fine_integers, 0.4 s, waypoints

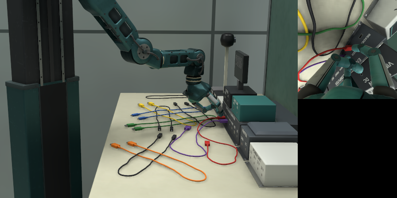R 262 526 42, 47 44 -77, 56 52 64, 32, tips 0 29 107, 19 11 152, -19 11 152. Base. Camera 1123 -859 480, -64 73 -23, 75 66 1
26175,52644,4206,10813,25006,9139,3228,0,2928,10675,1911,1103,15198,-1903,1099,15243,0,0,0

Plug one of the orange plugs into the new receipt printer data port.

25422,43611,6824,5700,27718,10133,3160,0,2939,10608,1910,1076,15201,-1989,1127,15252,17,0,2
